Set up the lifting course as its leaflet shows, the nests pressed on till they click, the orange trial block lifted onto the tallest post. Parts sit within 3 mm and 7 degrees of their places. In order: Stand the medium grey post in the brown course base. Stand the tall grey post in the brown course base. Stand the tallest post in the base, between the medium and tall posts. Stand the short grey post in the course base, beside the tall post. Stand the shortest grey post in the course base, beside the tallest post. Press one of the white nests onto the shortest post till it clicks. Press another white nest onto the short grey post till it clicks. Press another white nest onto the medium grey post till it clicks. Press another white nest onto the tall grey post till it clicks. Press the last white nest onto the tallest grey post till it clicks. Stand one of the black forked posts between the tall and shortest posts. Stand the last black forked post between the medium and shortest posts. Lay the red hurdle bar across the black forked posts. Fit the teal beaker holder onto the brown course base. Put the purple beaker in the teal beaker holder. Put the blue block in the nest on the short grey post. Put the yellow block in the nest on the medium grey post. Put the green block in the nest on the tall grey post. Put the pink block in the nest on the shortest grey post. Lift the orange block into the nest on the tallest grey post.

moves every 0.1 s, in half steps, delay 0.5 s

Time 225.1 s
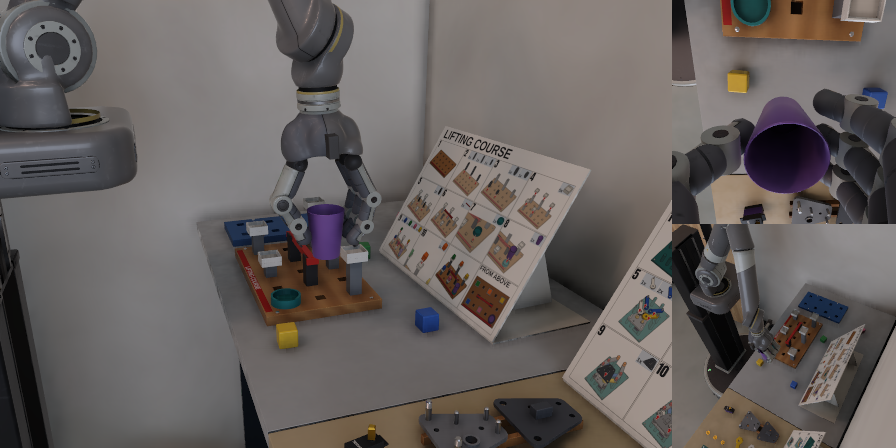C519 R494571465504600503595495531045t500465676i530531678m500533679r470532678e439424493

R488516497
R475536493502500500500
R463554490506502501500
R455568487508504501500
R449574486508504501500
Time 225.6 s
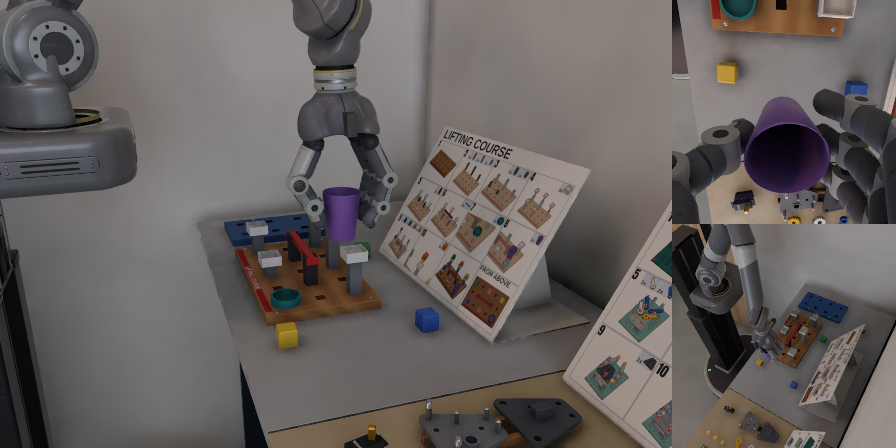C519 R499566466504600502595496531045t500465676i530531678m500533679r470532678e437423495

R447576486510506501500e558526452
R451576487510506501500
R455572487508504501500
R467558490506502499500
R479542494504502498500
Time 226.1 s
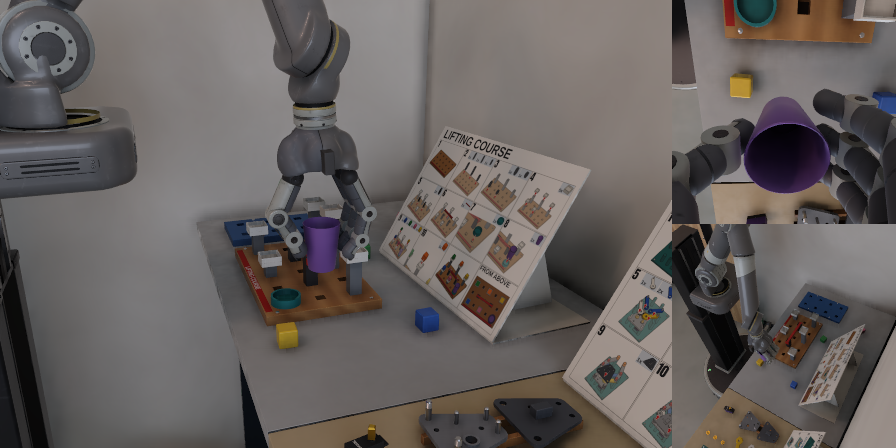C519 R490580463503600506595495529045t500465676i530531678m500533679r470532678e444426490

R490522497
hold
hold
hold
R500486504
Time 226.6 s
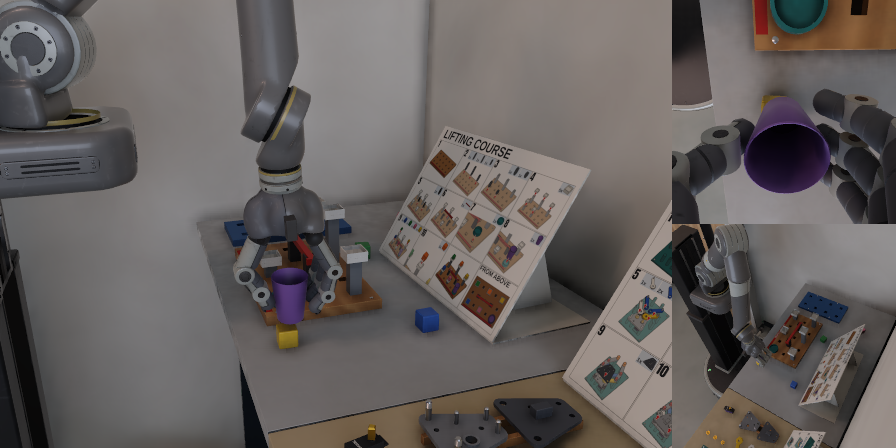C519 R478598461503599513597494525045t500465676i530531678m500533679r470532678e459434475

R498472514498498500500
R493468544496496500500
R490474577492494499500
R491486598490494499500
R489498599490494499500
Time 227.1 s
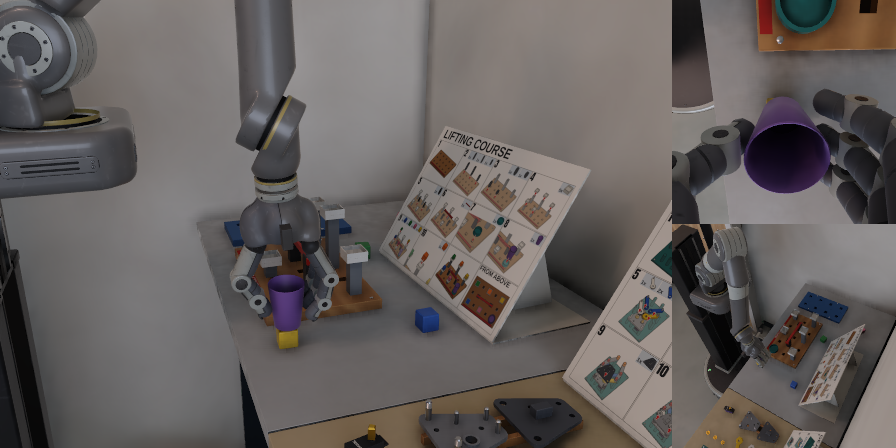C519 R478600460503599513597494525045t500465676i530531678m500533679r470532678e462436472

R490512577492494499500e487506563
R492520551496496500500e504514537
R497514526
hold
hold
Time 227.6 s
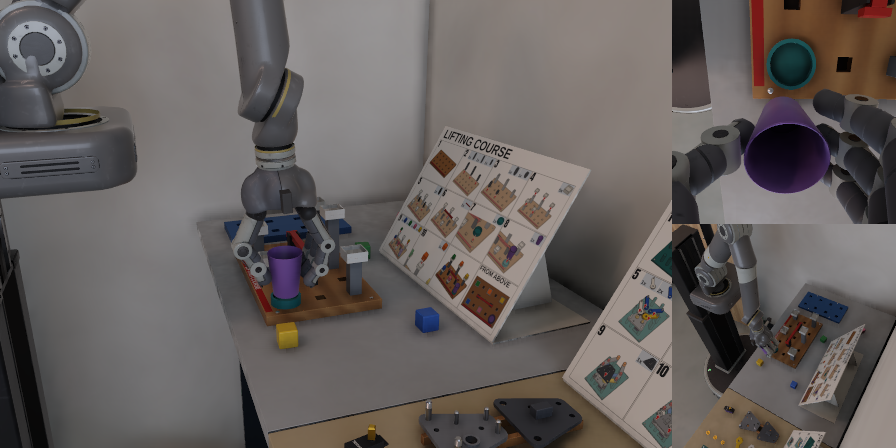C519 R476594478503600507595495529045t500465676i530531678m500533679r470532678e452429485

hold
R502510500500500498500
R502518500498500498500
R500518498e520514500
R498516500
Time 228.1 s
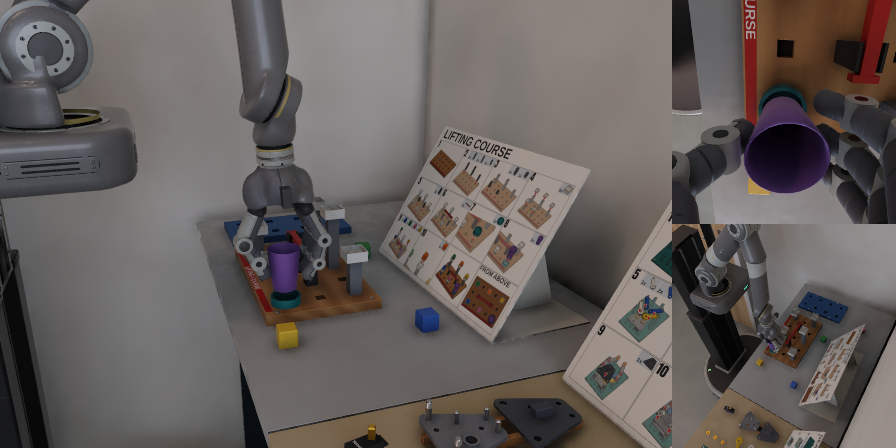C519 R474597487504600504595495532045t500465676i530531678m500533679r470532678e451431494

R498514502
R500514500
hold
R500502500
hold
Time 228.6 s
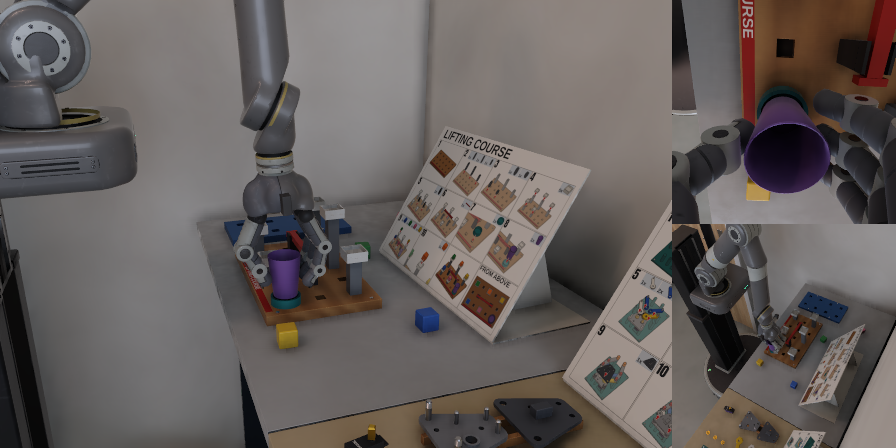C519 R474600487504600503595495532045t500465676i530531678m500533679r470532678e454433492

hold
R500502500m500499500
Rt500500501m500499500
R500500500t500498500i500502500m500502500r500502500
R500498500t500497500i500503500m500503500r500503500
Rt500495500i500505500m500505500r500505500
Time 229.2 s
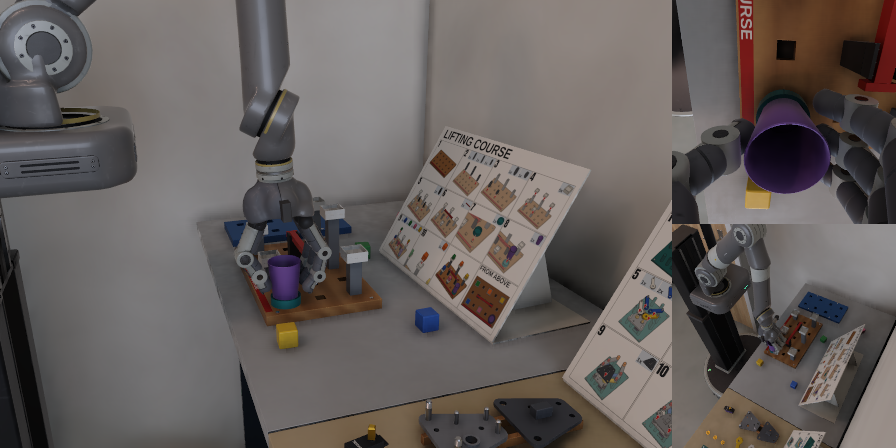C519 R474602488505600504595494532045t500465676i530531678m500533679r470532678e456436496

Rt500491500i500511500m500509500r500510500
Rt500490500i500512500m500510500r500511501
Rt500492500
R500498500t500495500r500504500
R500484500
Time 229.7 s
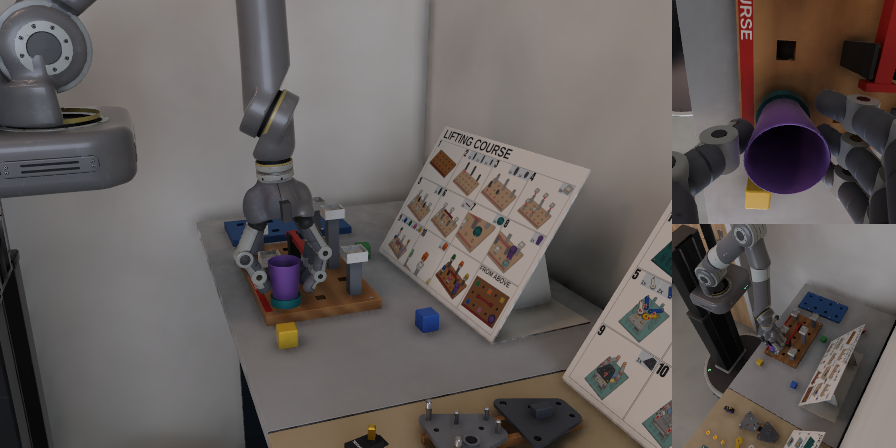C519 R474602488505600504595494532049t500463676i530533678m500535679r470534678e456436496

R500468500e473470473
R502456498e454466499
R504450500
R506446501
R531452491
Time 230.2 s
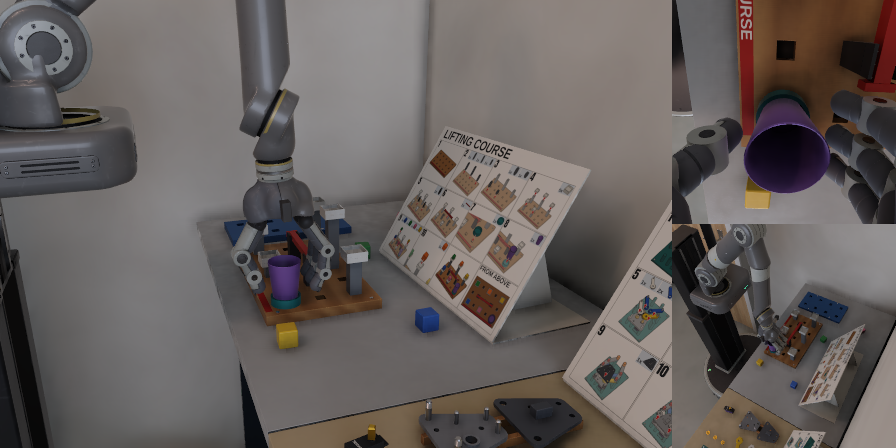C519 R474602488505600503595495532069t500453676i530545678m500546679r470546678e456436496

R568460481
R595478476
R603498475498498500500
R606512473
R603520475498500498500e563552515
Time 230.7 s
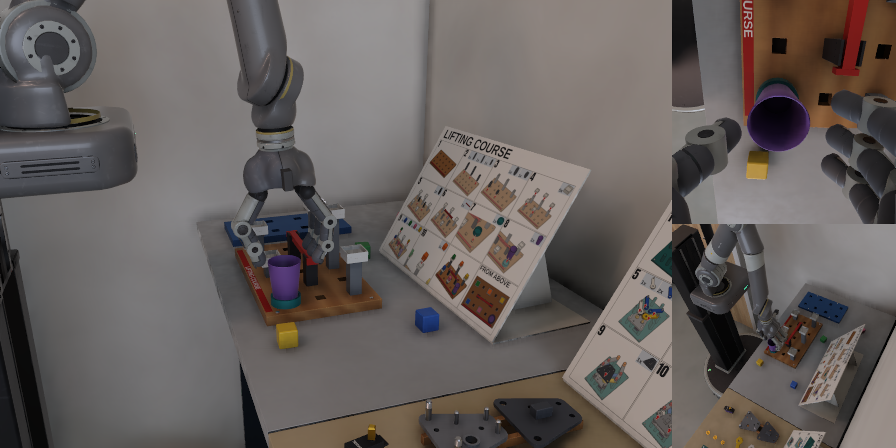C519 R476589488505600504595494532070t500452676i530546678m500546679r470546678e443427497

R601526475498500498500e563556513
R601532477
R599536477
R593540478
R572542484
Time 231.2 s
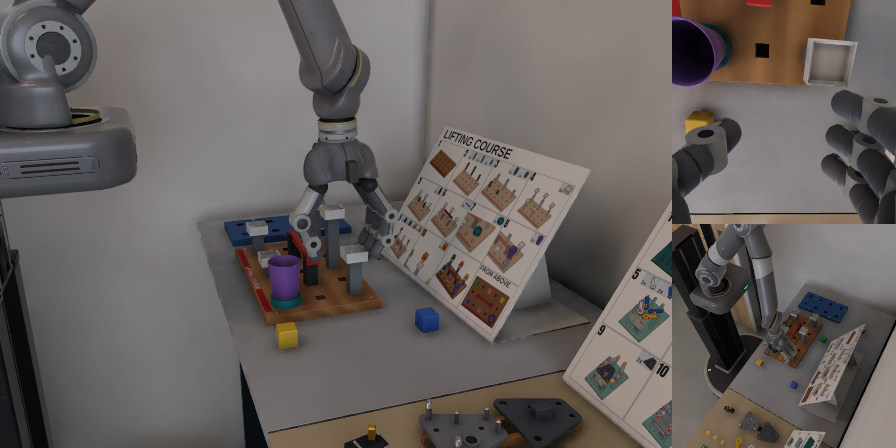C519 R502586481505600503594495533070t500452676i530546678m500546679r470546678e449433502

R547538489
R525524495
R508510499
hold
hold
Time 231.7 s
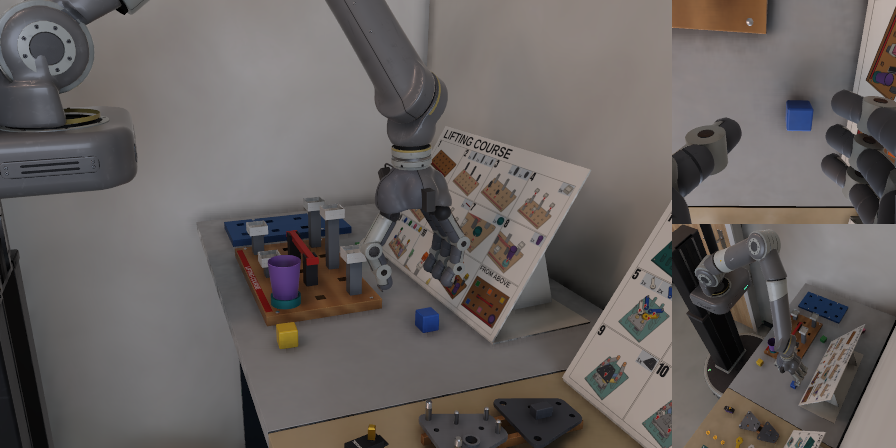C519 R529596474504600502594495533070t500452676i530546678m500546679r470546678e467450503

R500514500t500502500i500498500m500498500r500498500
R500530500t500510500i500490500m500490500r500490500
R500538500498498498500t500512500i500488500m500488500r500488500e514526503
R500538500t500501500i500499500m500499500r500499500
R500532502t500509498i500495499m500495499r500496499
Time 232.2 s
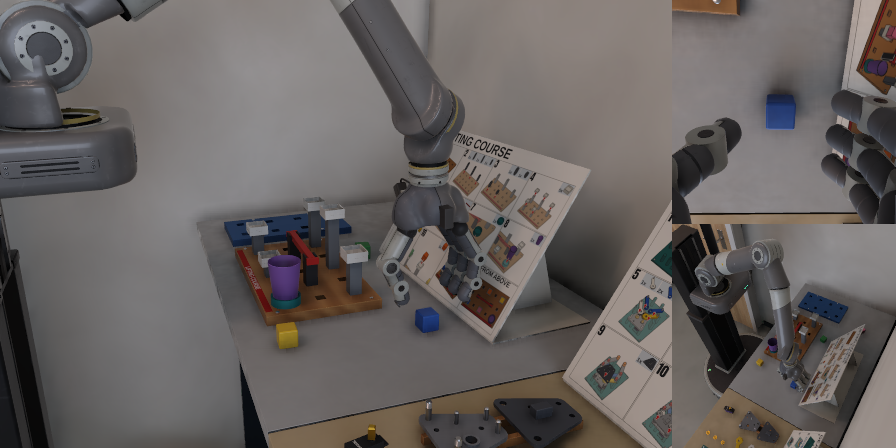C519 R533601473505600502594494533070t500452676i530546678m500546679r470546678e472457501

R500522500t500504500i500496500m500496500r500496500
Rt500509498i500494499m500494499r500495499
R500502500t500518495i500489498m500489497r500489498
Rt500503500i500498500m500497500r500498500
Rt500496502i500501501m500502501
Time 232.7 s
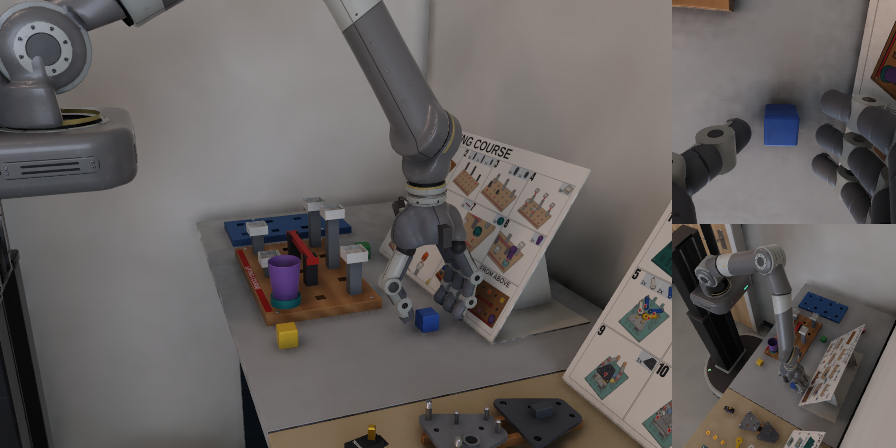C519 R534609474506600502594494534055t500460676i530538678m500538679r470538678e475462501

Ri500504501
Rt500500501i500497500m500497500r500498500
R502500500t500504500i500495500m500495500r500496500
R504502500m500495500
Rt500504500i500495500m500495500r500496500
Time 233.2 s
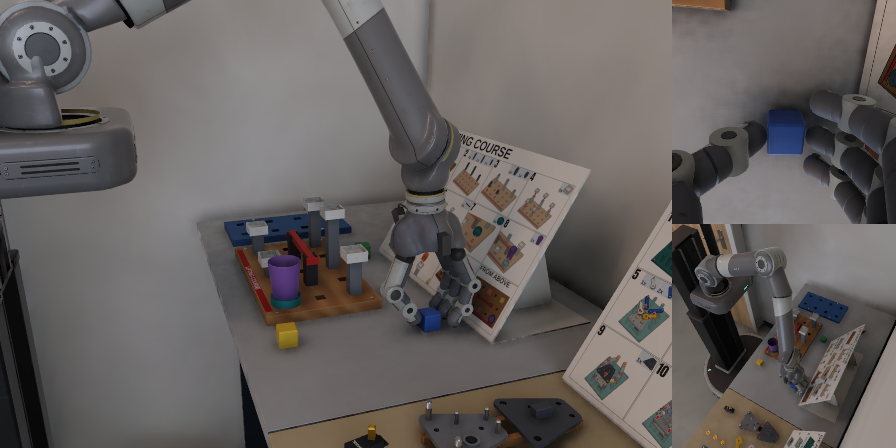C519 R534611474506600502594494534034t500472674i530529677m500529677r470530677e477464501

R500502500t500504500i500495500m500495500r500496500
Rt500504500r500496500
Rt500500501i500501500m500499500r500500501
Rt500507498i500497499m500496499r500498500
Rt500515495i500493498m500491497r500494498
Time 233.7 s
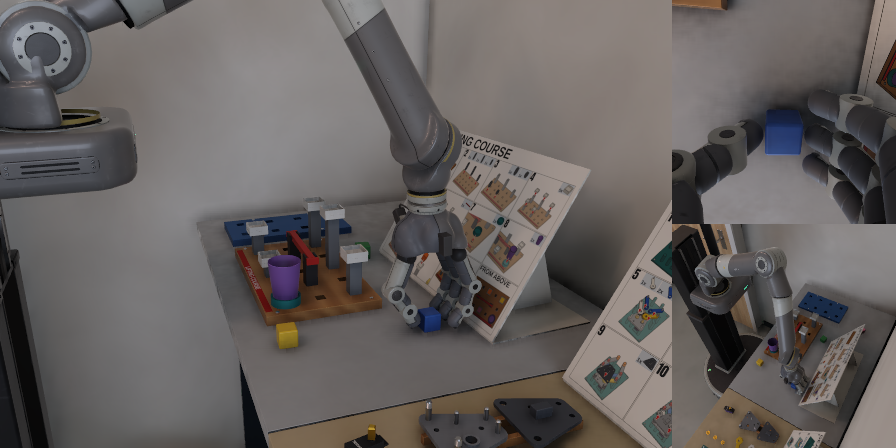C519 R534612474506600502594494534033t500471675i530527678m500527678r470528678e477464501

Rt500518493i500491497m500490496r500492497
Rt500512495i500495498r500495498
R500498500t500508498i500498500m500489498r500498500
R498484500t500504500i500501501r500501501
R496466502t500503500m500489498
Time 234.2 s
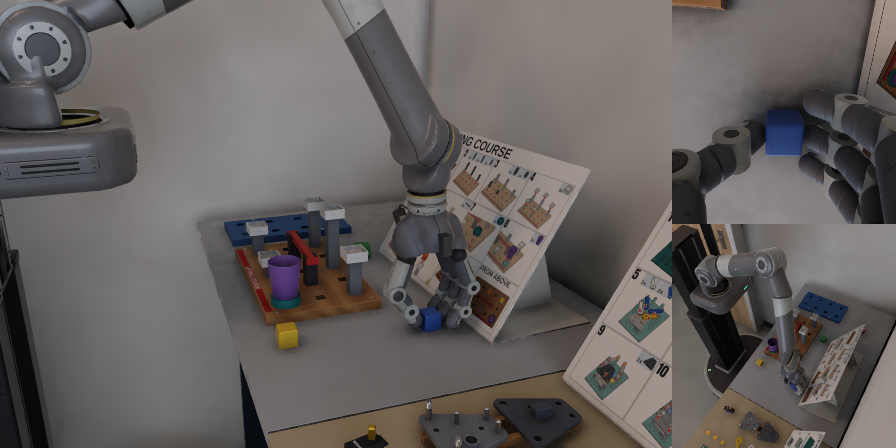C519 R534612474506600502594493534026t500475675i530522677m500524678r470524678e477464501

R493442505t500502500i500502501r500502501
R487426509t500501500i500503501m500492498r500503501
R478416522t500500499m500493498
R464414532i500503501r500503501e436436529
R453420543t500500499e428438532
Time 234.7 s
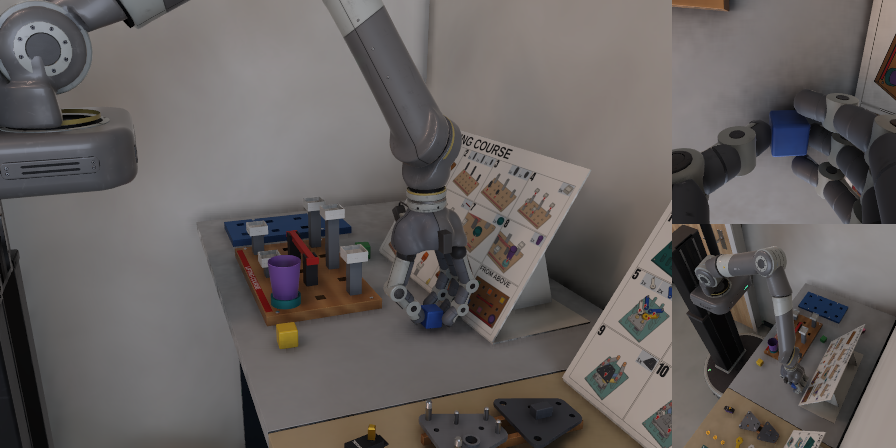C519 R534609474506600502594493534025t500478675i530516676m500527679r470519676e476463501

R444430552t500501500m500495499e424442530
R437444560t500503499i500499500m500494498e423448528
R431454565t500506498m500493498r500499499e423454526
R426466568m500494498e425460524
R426474568t500506499e427466522
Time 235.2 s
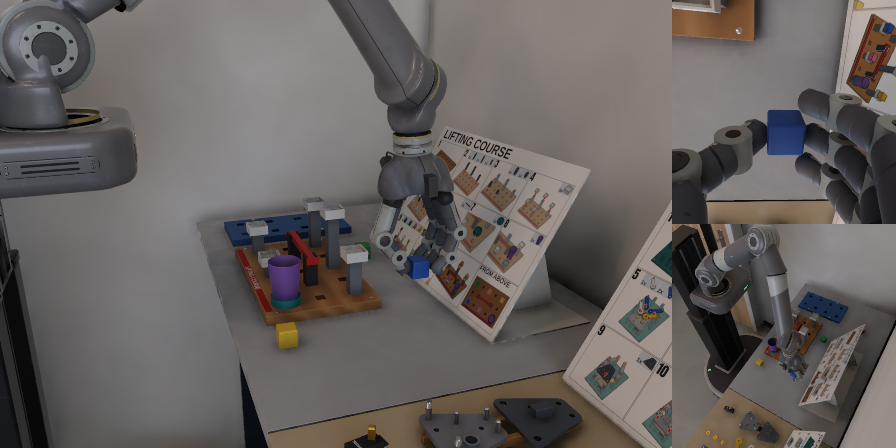C519 R527588479507600502594493534026t500475675i530520677m500525679r470522678e464448504

R426482570t500506499m500493498r500499500e427472520
R424486570i500499500e430478519
R424492570m500494498
R424498572t500504499i500501500r500501500
R424504570t500502499m500495498
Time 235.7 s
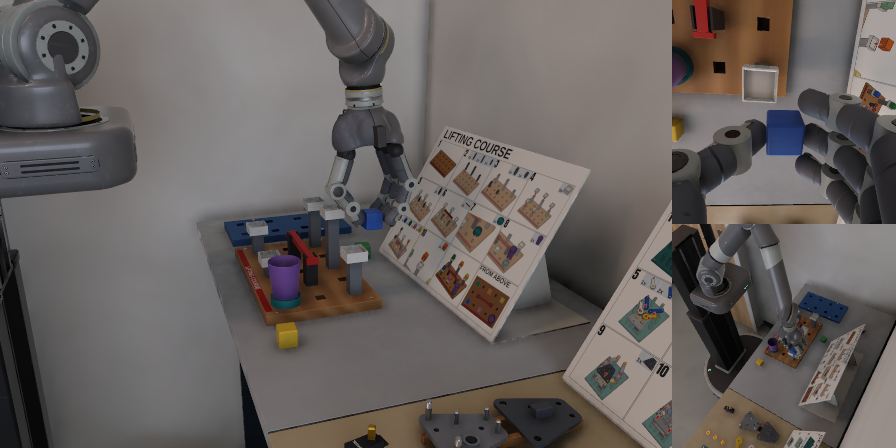C519 R509575496507600502594493534026t500475675i530519677m500524678r470522677e442433511

R424508570t500501500m500495499r500502501
R424512570i500501500
R424518570t500503499m500494499e451504525
R426524570502500502500e454510531
R428528569t500503499m500495499e458514532
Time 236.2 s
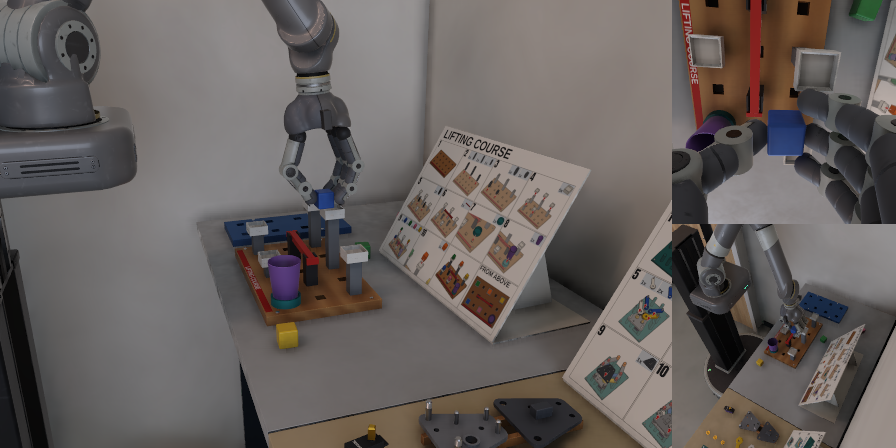C519 R488572516507600502594493534026t500476676i530519677m500525678r470521677e423427516

R433536563t500502499e466518533
R437544558e476524536
R455546541m500496499e492524533
R475540523t500503499m500495498e507520525
R491524507t500504499r500499499e513510511
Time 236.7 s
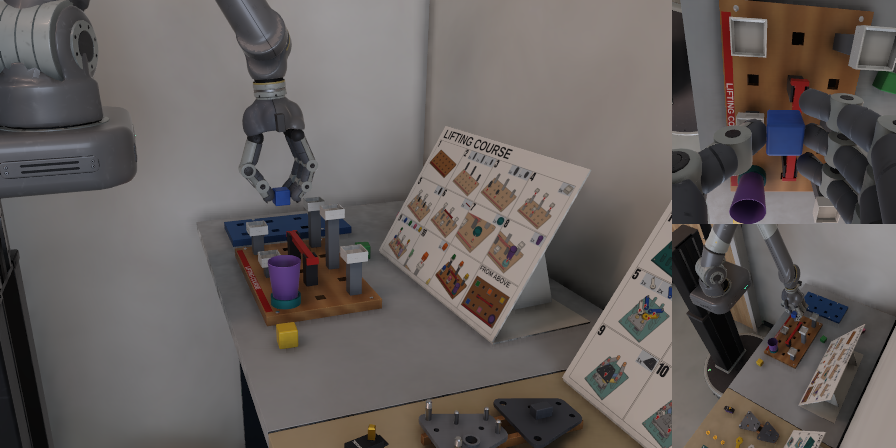C519 R467577536506600502594494533026t500475676i530520678m500524679r470523678e409427522

Ri500499500e508502501
Rt500505499m500495499
R500498500t500506499m500494499r500499500
R500500500m500494498
R500510500t500504499
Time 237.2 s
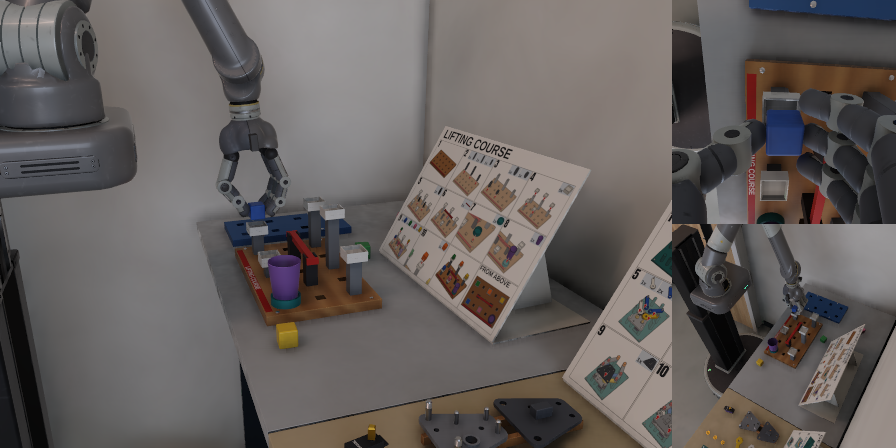C519 R455588547506600502594494533026t500474676i530520678m500524678r470523678e403433532

R500518500t500503499m500494498
R502522500t500502499i500501500r500501500
R500520500t500501500m500495499
R500512498
hold
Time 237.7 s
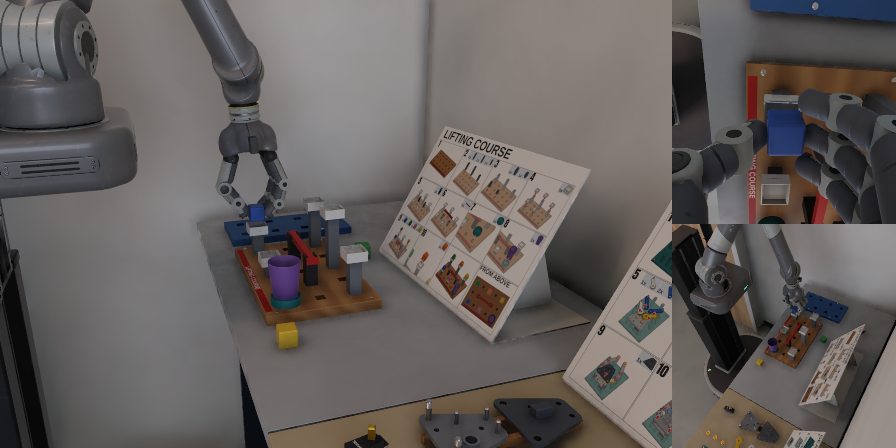C519 R455589547506600502594494533026t500475676i530519677m500525679r470522677e404434532

hold
Rt500502499m500496499
Rr500501500
Rm500497499
Rt500501500m500498500
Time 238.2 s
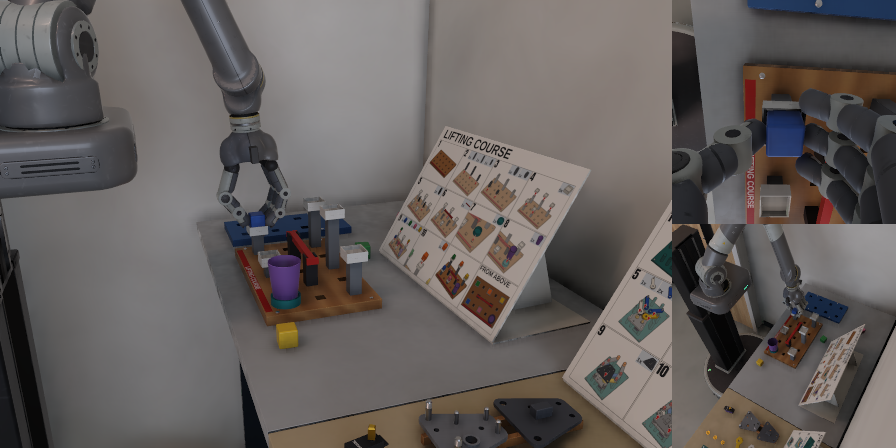C519 R455594547506600502594494533026t500474676i530520678m500524678r470522677e408436534

R500502500t500500501m500499500r500499500
Rt500499500i500501500m500501500r500501500
R500500500t500497500i500503500m500503500r500502500
R500498500t500496500i500504500m500504500r500504500
Rt500494500i500507500m500506500r500506500
Rt500493499i500509500m500507499r500507500
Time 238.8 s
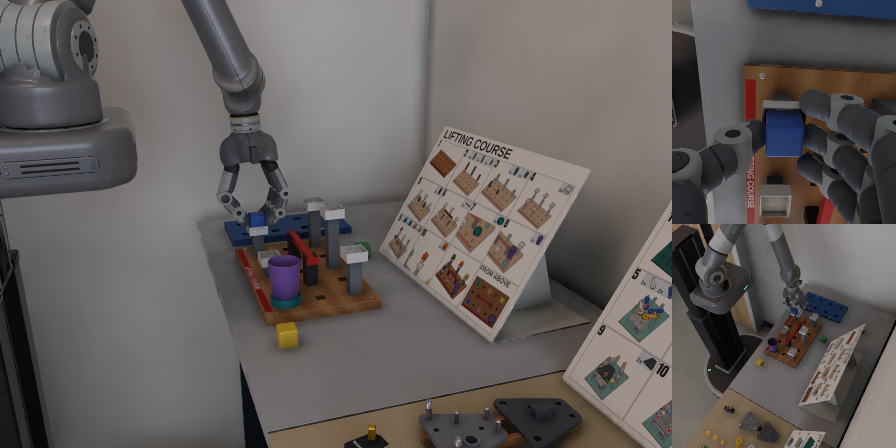C519 R455594547506600502594494533025t500475676i530520678m500523678r470523677e408436534

Rm500505500
Ri500505501m500503500r500503501
R500492500r500502501
R500472496500498500500
R504454482500494500500
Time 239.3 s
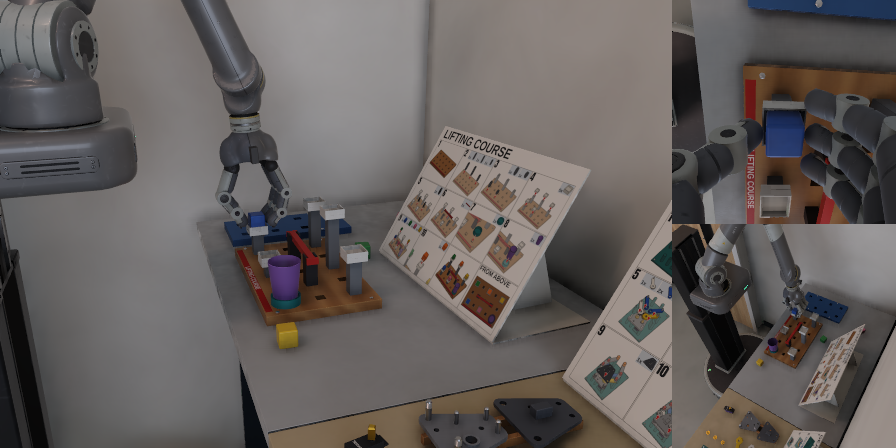C519 R455594547506600502594494533036t500469676i530526678m500529679r470528677e408436534

R514454447500482500500
R523462418500472500500
R530474411498466500500
R531482417498464500500
R530488423498462500500
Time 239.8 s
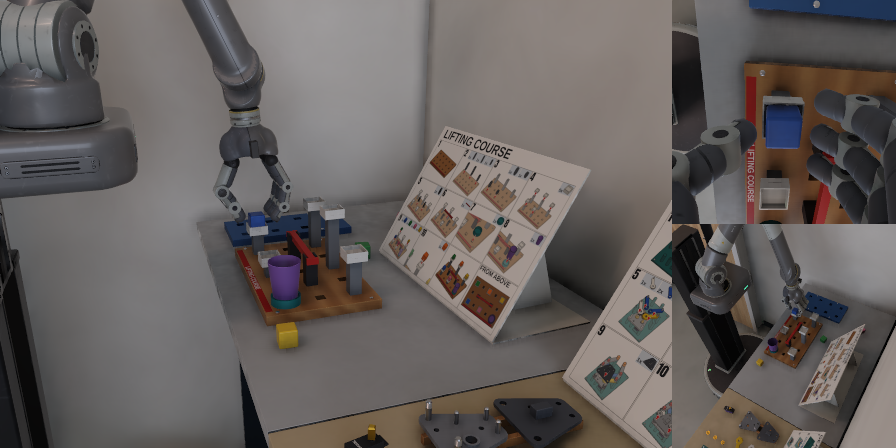C519 R455589546506600502594494535044t500465675i530532678m500532678r470532678e406434532

R532490427500462500500
R532494429500464500500
R530496429498464500500
R526498430498462500500e532496463
R524498430498462500500
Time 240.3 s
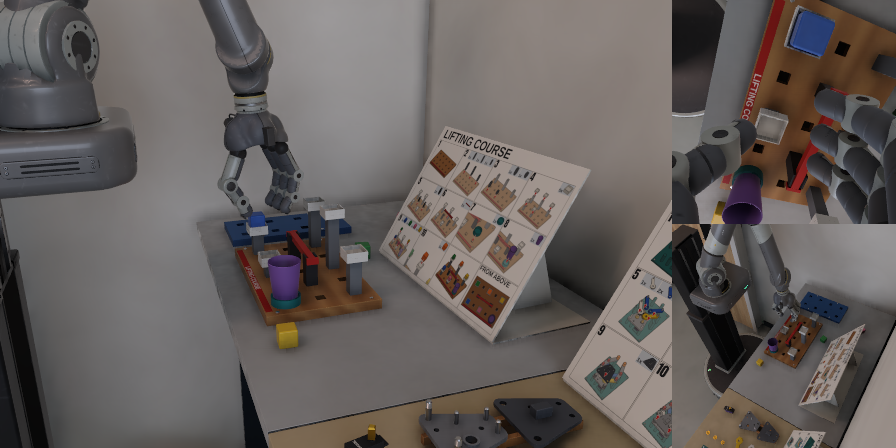C519 R462581525505600504580493560044t500465675i530532678m500532678r470532678e415424515

R522502426498464500500
R520504426500464502500
R518506426500462500500
R516510425498462500500
R514514423498464500500
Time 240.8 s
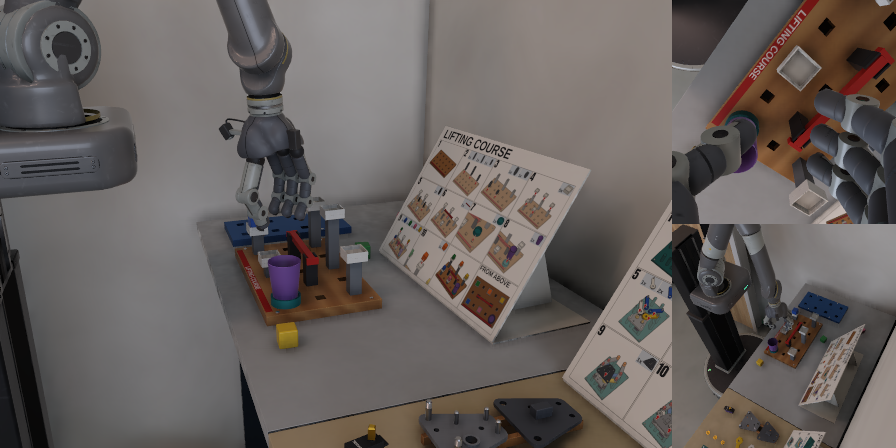C519 R470580506504600506553493585044t500465675i530532678m500532678r470532678e426420500

R512518423500464500500
R508524422500464500500
R506532424498464500500e548522451
R505548432498466500500e560532450
R504562442500470500500e567542439
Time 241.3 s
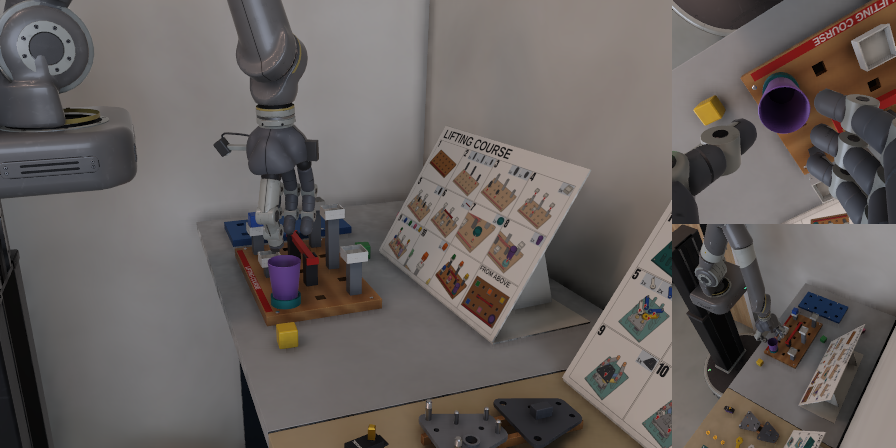C519 R475581485501600506519494598044t500465675i530532678m500532678r470532678e436421487

R504562460500476498500
R502552478500482498500
R501530494
hold
hold
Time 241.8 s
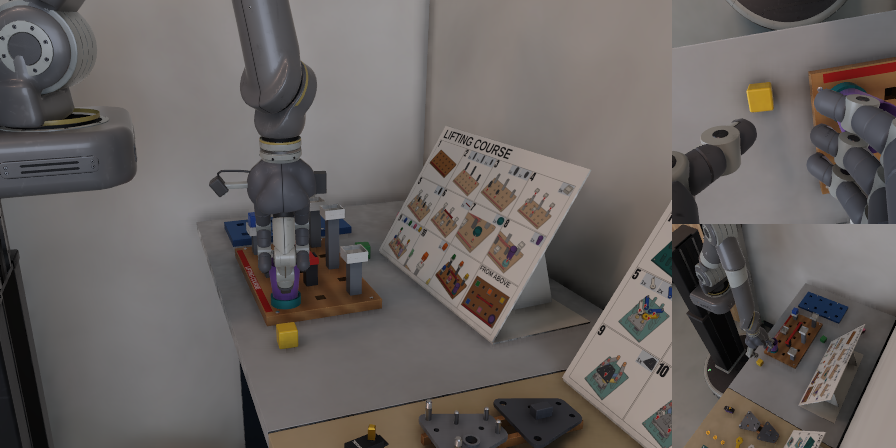C519 R477591465499600506486494599044t500465675i530532678m500532678r470532678e449426472

hold
R500514500
R500530500
R500538500500498500500
R498538500
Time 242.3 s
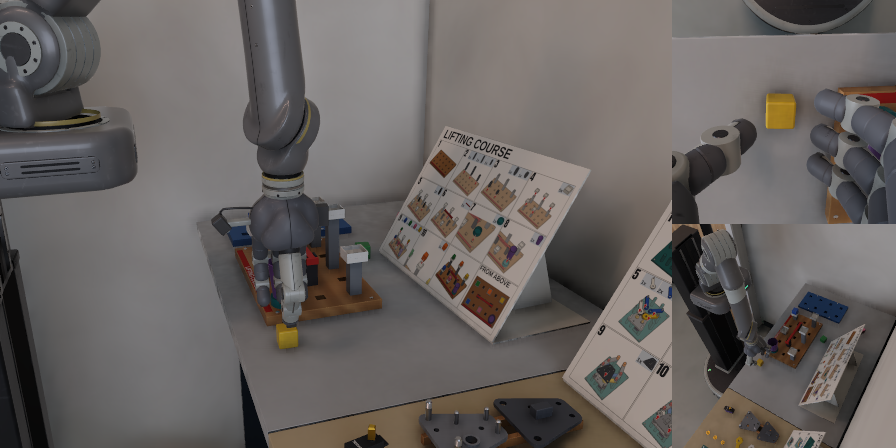C519 R477601461499600506475494597044t500465675i530532678m500532678r470532678e460435462

R498532500
R500522500
R500512500
hold
hold
